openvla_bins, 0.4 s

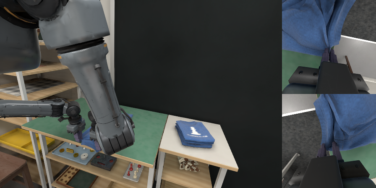R -231 294 791, -4 91 40, 30 -37 88, 24. L -374 270 841, -4 91 41, -31 38 -87, 7. Base. Camera 571, 7 -94 -33

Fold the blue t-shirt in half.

129 114 121 140 132 125 137 128 128 128 128 128 128 17 128 128 128
